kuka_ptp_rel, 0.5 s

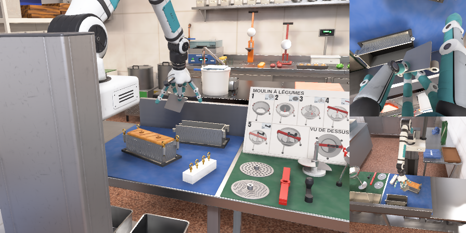R joints 5 43 97 18 26 -45, 690 -17 227, 28 11 -95, 87 40 30, 0, tips 0 -5 146, 100 -33 140, 6 7 146, -6 7 146, -90 -29 145. Torso joints 926. Base. Camera -588 -529 552, 88 37 -29, 38 -92 -2

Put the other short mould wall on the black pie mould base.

PTP_REL {A1 -2.29, A2 5.81, A3 -7.62, A4 -0.29, A5 -2.53, A6 -30.33}
GRIP(23.0)
